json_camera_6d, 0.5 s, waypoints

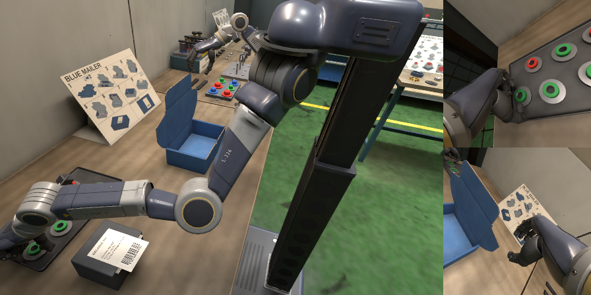R -90 -319 1002, -26 79 55, -94 -8 -33, 42, tips 15 18 124, 21 75 125, 4 76 126, -12 76 122, -28 78 109. L -473 253 609, -8 79 61, 100 10 0, 27, tips 16 -18 107, 17 -75 107, 6 -44 74, -10 -40 66, -21 -39 59. Base. Camera 1481, 8 -79 -61
{"right": {"position": [-0.090, -0.319, 1.002], "rotation": [0.215, 0.606, -0.766, -0.942, -0.079, -0.327], "gripper": 0.042, "thumb": [0.015, 0.018, 0.124], "index": [0.021, 0.075, 0.125], "middle": [0.004, 0.076, 0.126], "ring": [-0.012, 0.076, 0.122], "little": [-0.028, 0.078, 0.109]}, "left": {"position": [-0.473, 0.253, 0.609], "rotation": [0.064, -0.605, 0.794, 0.995, 0.100, -0.004], "gripper": 0.027, "thumb": [0.016, -0.018, 0.107], "index": [0.017, -0.075, 0.107], "middle": [0.006, -0.044, 0.074], "ring": [-0.010, -0.040, 0.066], "little": [-0.021, -0.039, 0.059]}, "base": [0.000, 0.000, 0.000]}

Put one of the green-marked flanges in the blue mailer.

{"right": {"position": [-0.090, -0.320, 1.003], "rotation": [0.215, 0.606, -0.766, -0.942, -0.080, -0.327], "gripper": 0.042, "thumb": [0.015, 0.018, 0.124], "index": [0.021, 0.075, 0.125], "middle": [0.004, 0.076, 0.126], "ring": [-0.012, 0.075, 0.122], "little": [-0.028, 0.078, 0.109]}, "left": {"position": [-0.475, 0.271, 0.624], "rotation": [0.063, -0.604, 0.794, 0.995, 0.101, -0.002], "gripper": 0.026, "thumb": [0.016, -0.018, 0.106], "index": [0.017, -0.075, 0.107], "middle": [0.006, -0.044, 0.074], "ring": [-0.010, -0.040, 0.066], "little": [-0.022, -0.039, 0.059]}, "base": [0.000, 0.000, 0.000]}
